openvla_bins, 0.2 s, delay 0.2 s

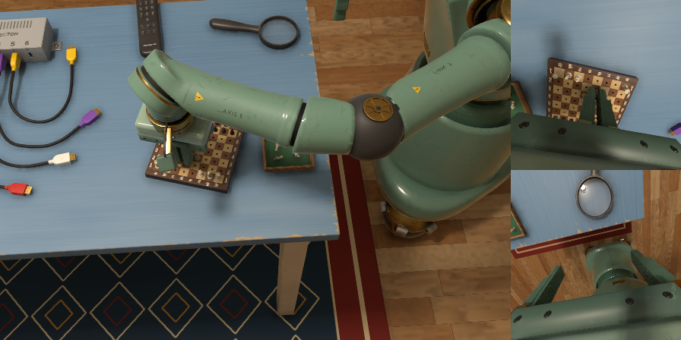R 147 -332 947, 2 46 89, -6 -88 46, 110. L -124 -23 895, 2 46 89, -97 -19 12, 5. Camera 1600, -2 -47 -88

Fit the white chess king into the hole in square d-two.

128 128 128 128 128 128 255 128 129 130 128 128 128 0
